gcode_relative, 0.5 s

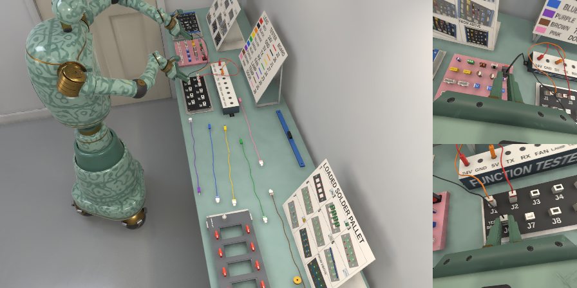R 557 120 54, 70 -2 -72, -1 -100 1, 15. L 618 345 170, 69 0 -73, -1 -100 -2, 11. Base. Camera 443 -1700 1448, 10 68 -73, 98 -19 -5

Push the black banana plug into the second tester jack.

T1 G91 G1 X-0.5 Y0.0 Z-7.8 A0.1 B0.2 C0.0 S0.0
T2 G91 G1 X0.0 Y0.0 Z0.0 A0.0 B0.0 C0.0 S0.0
M100 (base) 0.1 -0.3 0.0
